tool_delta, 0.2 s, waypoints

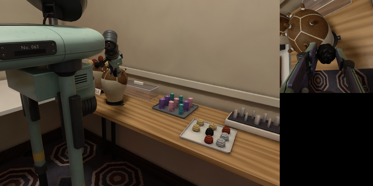R -123 271 1092, 4 76 65, 62 49 -62, 37. Base. Camera 518, 1 34 94, 100 -3 0

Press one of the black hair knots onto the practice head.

R491458505507503497488 B500500500
